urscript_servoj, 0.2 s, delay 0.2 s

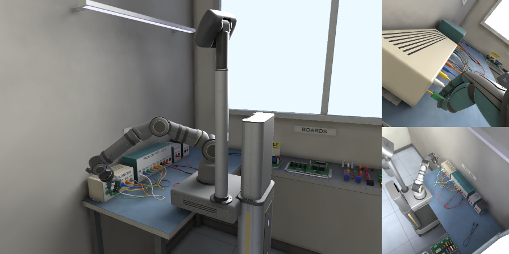R joints -35 58 11 68 -40 80 158, 479 245 54, 20 3 -98, -8 -100 -5, 6, tips 9 29 105, 16 47 106, 3 47 107. Torso joints 577. Base. Camera -428 993 625, 50 -84 -22, -86 -51 -2
servoj([-0.6192, 1.0052, 0.1991, 1.1877, -0.6953, 1.3985, 2.7572])
rq_move(237)
set_thumb([0.009, 0.029, 0.105])
set_index([0.016, 0.047, 0.106])
set_middle([0.003, 0.047, 0.107])
set_torso([0.577])
set_base([0.000, 0.000, 0.0000])

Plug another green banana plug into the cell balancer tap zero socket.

servoj([-0.6298, 0.9666, 0.2014, 1.2619, -0.6897, 1.3762, 2.7928])
rq_move(255)
set_thumb([0.014, 0.046, 0.099])
set_index([0.017, 0.035, 0.101])
set_middle([0.004, 0.039, 0.102])
